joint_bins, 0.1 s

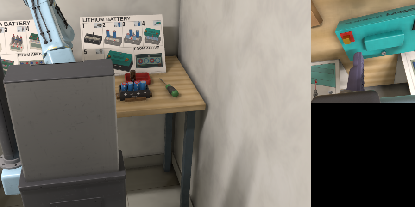R joints -19 51 -23 97 25 38 144, 624 36 71, 11 1 -99, -3 100 0, 70. Torso joints 559. Camera -1031 -73 835, 85 -16 -50, -18 -98 1

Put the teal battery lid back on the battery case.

128 133 127 123 124 135 129 246 128
